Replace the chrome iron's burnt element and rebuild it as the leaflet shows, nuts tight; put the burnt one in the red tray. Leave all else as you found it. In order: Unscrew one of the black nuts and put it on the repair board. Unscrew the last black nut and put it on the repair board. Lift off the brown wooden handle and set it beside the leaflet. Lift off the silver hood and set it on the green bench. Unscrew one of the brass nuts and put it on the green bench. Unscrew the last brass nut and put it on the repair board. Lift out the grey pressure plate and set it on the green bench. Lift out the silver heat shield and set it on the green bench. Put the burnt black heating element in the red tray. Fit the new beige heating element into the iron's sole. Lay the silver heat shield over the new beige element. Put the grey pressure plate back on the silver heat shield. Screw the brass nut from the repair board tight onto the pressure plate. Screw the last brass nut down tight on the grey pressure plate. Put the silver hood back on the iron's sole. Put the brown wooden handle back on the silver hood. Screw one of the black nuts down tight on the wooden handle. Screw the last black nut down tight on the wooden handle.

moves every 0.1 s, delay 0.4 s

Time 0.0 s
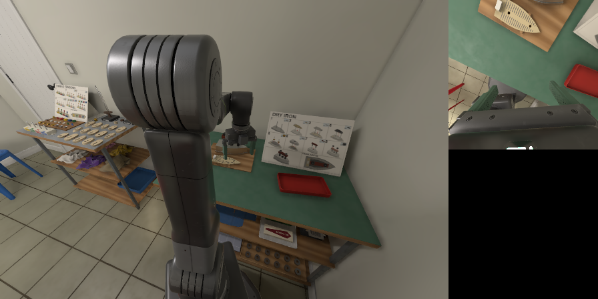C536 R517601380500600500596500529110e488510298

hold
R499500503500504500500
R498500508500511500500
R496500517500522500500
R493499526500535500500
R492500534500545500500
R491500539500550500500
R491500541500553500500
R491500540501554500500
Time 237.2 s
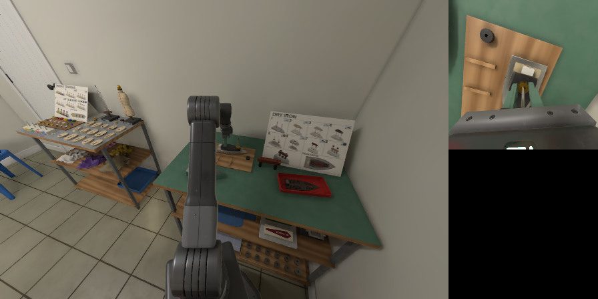C536 R502637451500600500496500600022e486545366

R500499499500556500500
R500499499500556500500
R500499499500555500500
R500499499500555500500
R500499499500555500500
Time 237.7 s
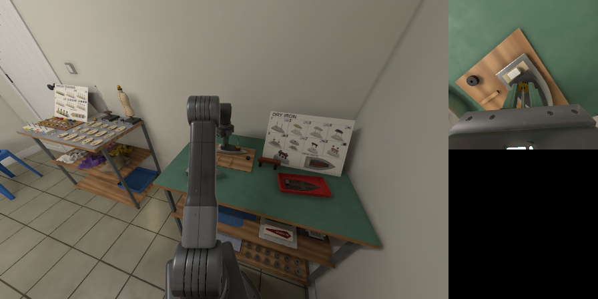C536 R502637451500600500580500560022e486545365

R499499499500555500500
R499499499500555500500
R499499499500555500500
R500499499500555500500
R500499499500555500500
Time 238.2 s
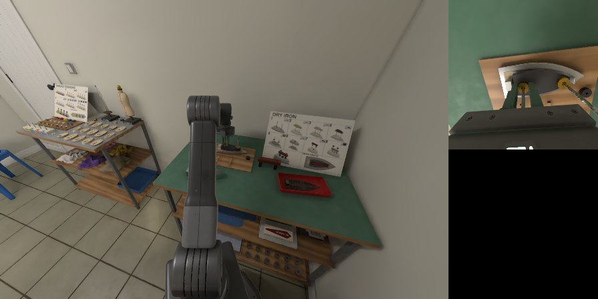C536 R502637451500600500592500460022e486545365

R500499499500556500500
R499499499500556500500
R499499499500555500500
R499499499500555500500
R499499499500555500500
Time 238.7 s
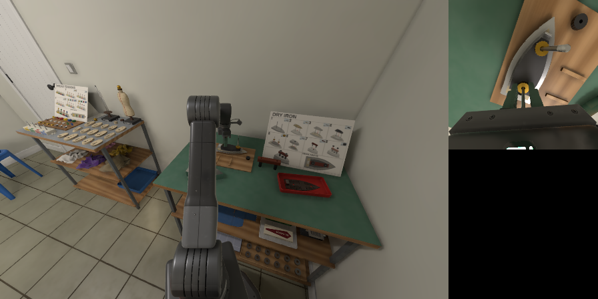C536 R502637451500600500511500401022e486545365

R499499500500554500500
R500499500500546500500
R500499500500535500512
R500499500500520500500
R500499500501507500500
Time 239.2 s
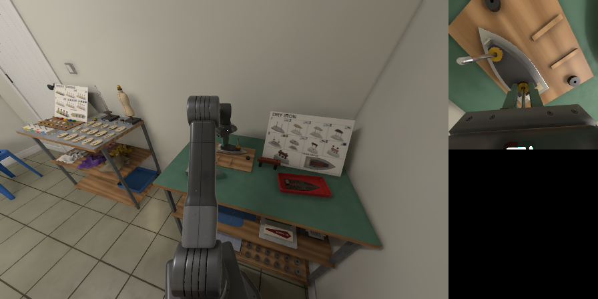C536 R502637451500600500419500441022e486545366

R499499499
R499499498500498500500
R500499499500486500500
R500499499500472500500
R500499499500458500500
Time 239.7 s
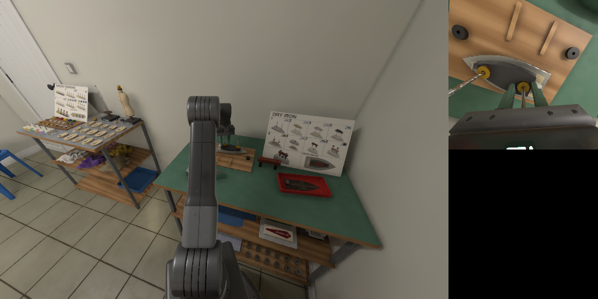C536 R502637451500600500402500481034e486546366

R499499499500449500500
R500499499500446500500
R500499499500445500500
R500499499500445500500
R499499499500445500500
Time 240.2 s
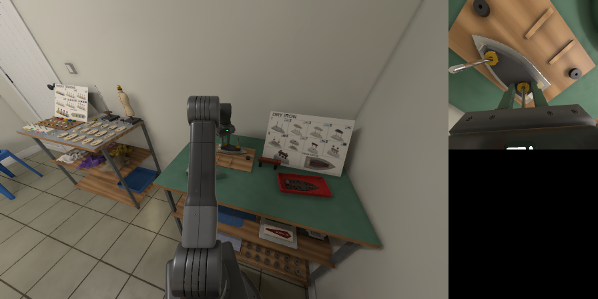C536 R502637451500600500423500436034e486545366

R499499498500445500500
R499499498500445500500
R500498499500444500500
R500499500500444500500
R500499499500445500500
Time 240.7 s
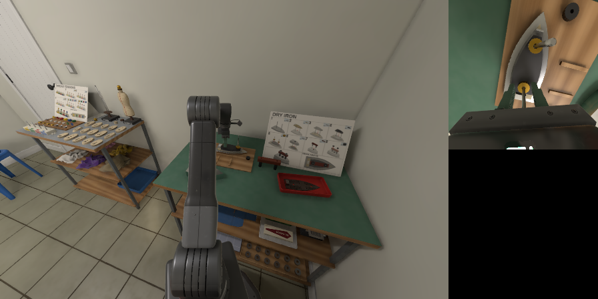C536 R502637451500600500516500401034e486545366

R499499499500445500500
R499499499500445500500
R500499499500445500500
R500499499500445500500
R500499499500445500500
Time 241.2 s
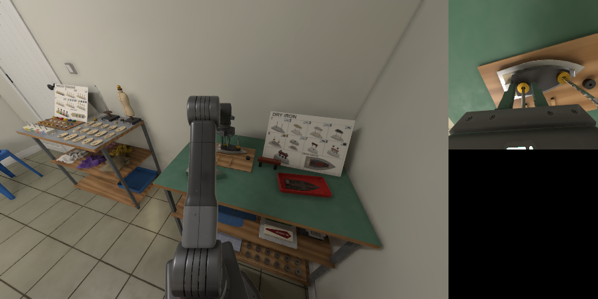C536 R502637451500600500594500466034e486545366

R499499499500445500500
R499499499500445500500
R500499499500445500500
R500499499500446500500
R500499499501454500500
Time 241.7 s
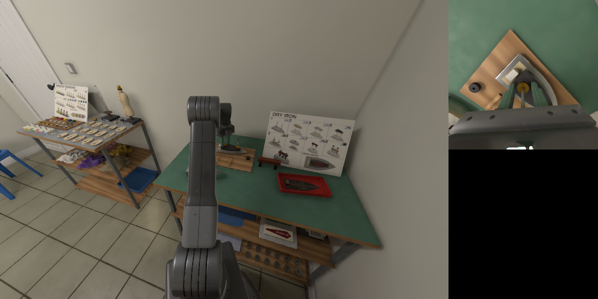C536 R502637451500600500576500564034e486546366

R499499499501465500466
R500499498500480500500
hold
R500499499
hold
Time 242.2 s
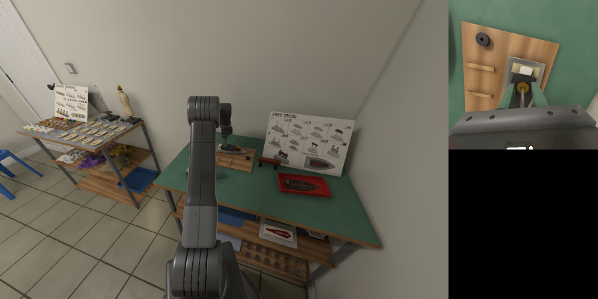C536 R502637451500600500492500600034e486546366

hold
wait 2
R499499499500514500500
R499499499500530500500
R499499499500542500500
R499499499500550500500
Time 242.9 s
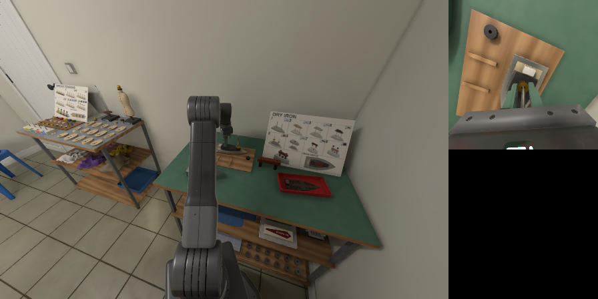C536 R502637451500600500481500598022e486545366

R499499499500554500500
R499499499500555500500
R499499500500556500500
R499499500500556500500
R499499500500555499500
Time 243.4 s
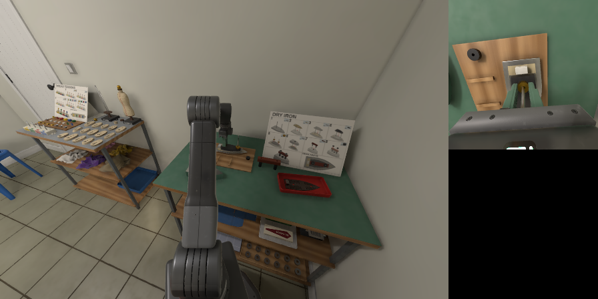C536 R502637451500600500539500592022e486545366

R500499500500555499500
R500499500500555500500
R500499500501555500500
R500499500501555500500
R500499500500555500500
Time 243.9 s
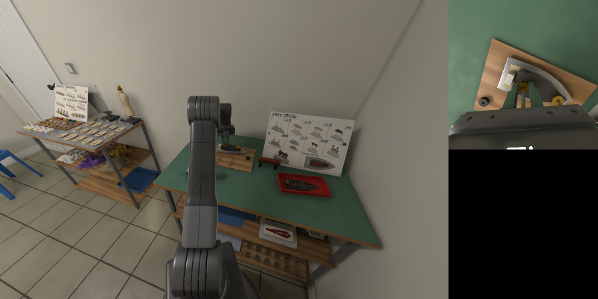C536 R502637451500600500599500511022e486545366

R500499500500555500500
R500499500500555499500
R500499499500556499500
R500499499500556500500
R500499499500555500500
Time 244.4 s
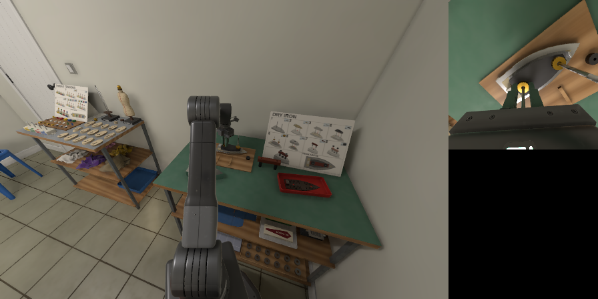C536 R502637451500600500559500420022e486546366

R500499499500555500500
R500499499500555499500
R500499499500554499500
R500499499500546500500
R500499499500536500512
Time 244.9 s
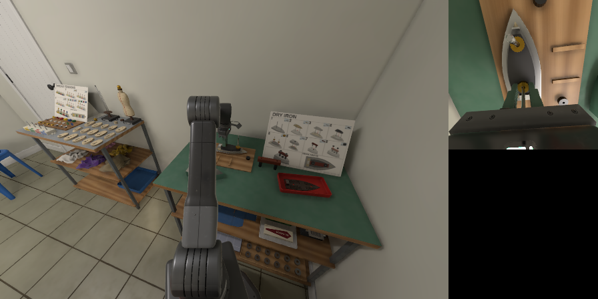C536 R502637451500600500460500409022e486546366

R500499499500520500500
hold
R500499499501501500500
R499499499501498500500
R499499499500486500500
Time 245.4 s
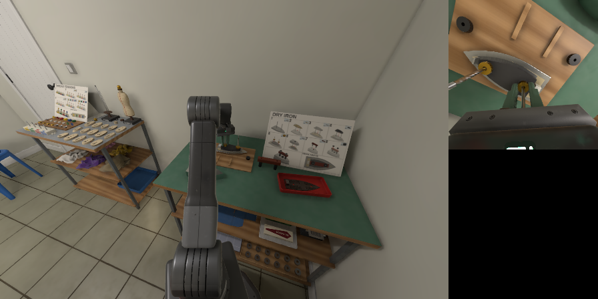C536 R502637451500600500403500475022e486546366

R499499499500472500500
R500499499500458500500
R500499499500449500500
R500499499500446500500
R499499499500445500500
